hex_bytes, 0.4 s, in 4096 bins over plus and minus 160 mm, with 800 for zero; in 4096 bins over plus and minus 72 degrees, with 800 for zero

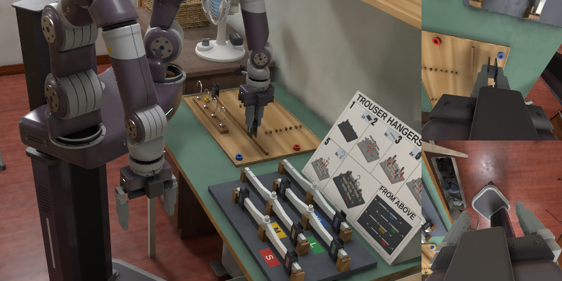R -94 720 839, 0 100 0, -86 0 -52, 94. L 174 787 1367, 0 100 2, -92 1 -39, 18. Base. Camera 931, 3 53 85, 100 -6 0

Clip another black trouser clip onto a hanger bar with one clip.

804802802800800800000C2F9FE7DC800800800FF5800800800
